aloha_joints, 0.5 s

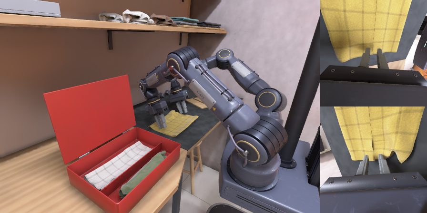R joints 15 56 32 71 -39 91 -63, 497 -194 29, -42 0 -91, 91 0 -42, 24. L joints -19 61 -4 64 -7 85 -67, 495 42 30, -42 0 -91, -91 1 42, 17. Torso joints 442. Base. Camera 56 736 471, 51 -77 -38, -83 -56 2
[-0.338, 1.066, -0.070, 1.120, -0.124, 1.476, -1.169, 0.15, 0.264, 0.982, 0.563, 1.243, -0.681, 1.588, -1.099, 0.22, 0.442, 0.000, 0.000, 0.000]

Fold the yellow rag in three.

[-0.418, 0.873, -0.096, 1.299, -0.198, 1.257, -1.115, 0.36, 0.299, 0.800, 0.634, 1.408, -0.743, 1.402, -1.040, 0.36, 0.442, 0.000, 0.000, 0.000]
